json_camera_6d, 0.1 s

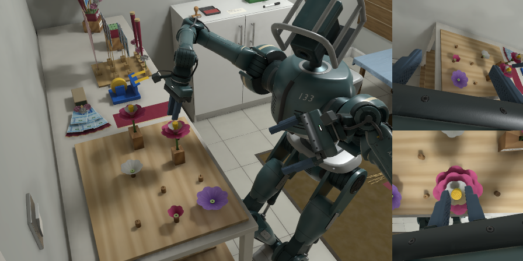R -81 -57 1368, -22 86 47, -51 -51 69, 24. L 208 46 964, -87 38 30, -14 -79 59, 110. Base. Camera 1021, -4 -79 -61
{"right": {"position": [-0.081, -0.057, 1.368], "rotation": [-0.833, 0.087, -0.547, -0.509, -0.508, 0.694], "gripper": 0.024}, "left": {"position": [0.208, 0.046, 0.964], "rotation": [-0.464, -0.473, -0.749, -0.143, -0.794, 0.590], "gripper": 0.110}, "base": [0.000, 0.000, 0.000]}

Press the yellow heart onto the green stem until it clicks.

{"right": {"position": [-0.095, -0.098, 1.367], "rotation": [-0.833, 0.087, -0.547, -0.509, -0.508, 0.695], "gripper": 0.045}, "left": {"position": [0.208, 0.046, 0.964], "rotation": [-0.464, -0.473, -0.749, -0.144, -0.794, 0.591], "gripper": 0.110}, "base": [0.000, 0.000, 0.000]}
